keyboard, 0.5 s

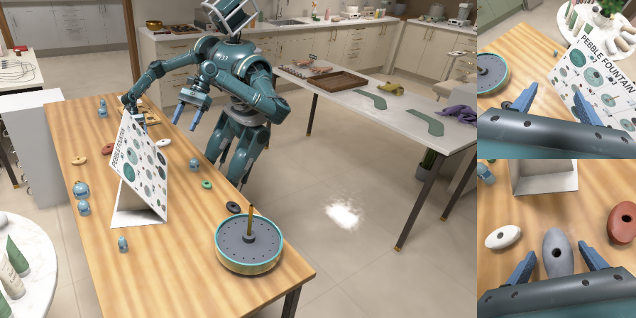R -472 796 1374, 27 74 -62, -92 -1 -40, 82. L -167 499 973, -37 74 -56, -83 0 55, 70. Base. Camera 820, 3 55 84, 100 -5 0

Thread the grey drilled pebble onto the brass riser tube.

R> f6 x40
